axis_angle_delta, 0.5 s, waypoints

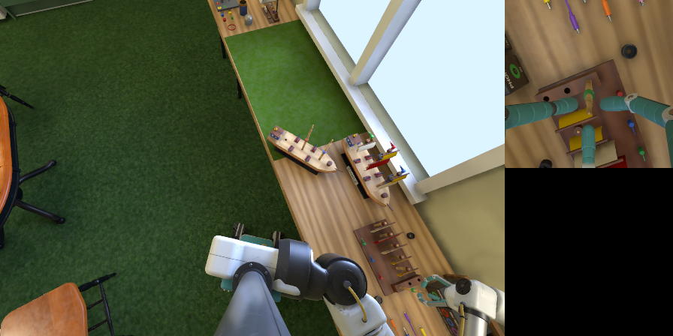R 37 -674 201, 0 0 -100, 37 93 0, 29, tips 0 -21 199, 18 10 200, -18 10 200. Base. Camera 25 0 1193, 36 8 -93, 21 -98 -1

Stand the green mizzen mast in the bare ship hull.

position: -0.1 -0.1 -6.2; rotation: -0.49 0.87 0.03 0.2; gripper: 2.9; thumb: 0.0 0.0 0.0; index: 0.0 0.0 0.0; middle: 0.0 0.0 0.0
base: 0.0 0.0 0.0
